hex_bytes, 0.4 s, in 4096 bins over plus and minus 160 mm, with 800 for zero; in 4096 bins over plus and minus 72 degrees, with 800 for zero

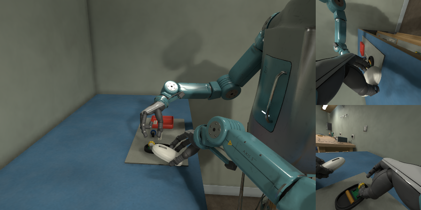R -22 367 707, 7 80 -59, -88 -23 -41, 24, tips 15 19 124, 15 73 126, 6 43 74. L 49 371 567, -68 72 11, -11 5 -99, 51, tips 15 -13 124, 24 -78 125, 6 -80 125. Base. Camera 432, 0 33 94, 100 0 0

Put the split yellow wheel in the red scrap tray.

7B77C37F76DD8BE9F1DD17FC83F7F68007D87FB7F97FF7F5800800800800800800A0C800800800800800800800800800800800800
